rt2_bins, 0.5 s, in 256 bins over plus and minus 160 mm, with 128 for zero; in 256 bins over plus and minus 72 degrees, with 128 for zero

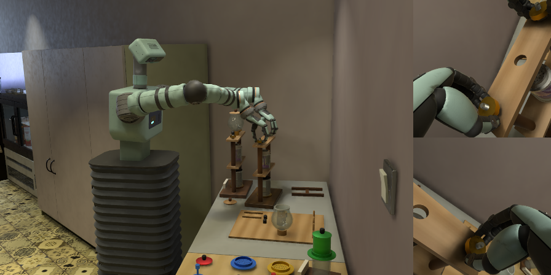R 580 -50 305, 0 0 -100, 97 -26 0, 22, tips 12 22 104, 18 56 105, 3 56 104. L 605 119 302, 0 0 -100, -86 50 0, 21, tips 14 -22 104, 18 -57 105, 3 -54 104. Base. Camera 736 -1928 697, -20 96 -20, 98 20 -3

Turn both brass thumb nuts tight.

0 128 128 128 128 128 163 174 126 116 131 128 137 130 128 131 129 128 128 128 128 128 163 177 129 138 131 129 119 131 128 126 129 128 128 128
